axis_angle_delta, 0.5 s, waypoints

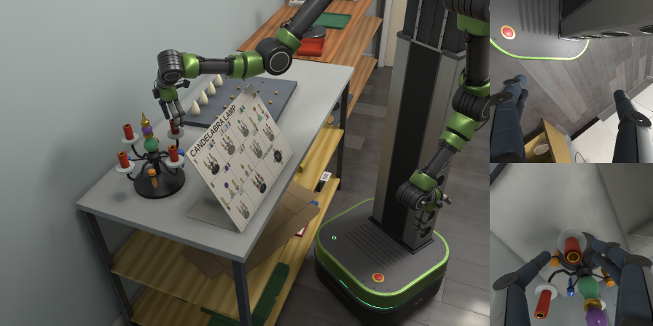R 692 -393 979, 0 3 -100, -8 100 3, 62, tips 0 -40 146, 12 39 146, -12 39 146. L 20 222 612, -39 0 -92, -92 0 39, 126, tips 0 75 145, 12 -74 147, -12 -74 147. Base. Camera 1131 872 1810, -38 -68 -62, -84 53 -7

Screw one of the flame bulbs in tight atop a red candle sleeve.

right position: -7.1 -7.2 2.7; rotation: 0.97 0.26 -0.03 2.2; gripper: 6.2; thumb: 0.0 0.0 0.0; index: 0.0 0.0 0.0; middle: 0.0 0.0 0.0
left position: 0.0 0.0 0.0
base: 0.0 0.0 0.0
